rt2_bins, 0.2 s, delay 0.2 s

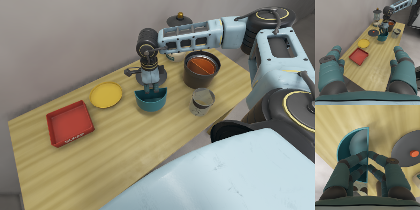R 445 -239 138, 0 0 -100, 91 -42 0, 0, tips 19 -6 130, 19 7 130, -19 6 131, -19 -7 130. L 350 279 449, 45 -76 -47, -87 -49 -5, 112, tips 19 66 131, 19 -66 131, -19 -66 131, -19 66 131. Base. Head -35 58. Camera 109 -39 633, 43 -30 -85, -57 -82 0

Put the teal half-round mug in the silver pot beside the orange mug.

0 128 112 154 128 128 112 255 128 128 128 128 128 128 128 128 128 128 128 128 128 128 128 128 128 128 0 128 128 128 128 128 128 128 128 128 128 128 128 128 128 128 128 128
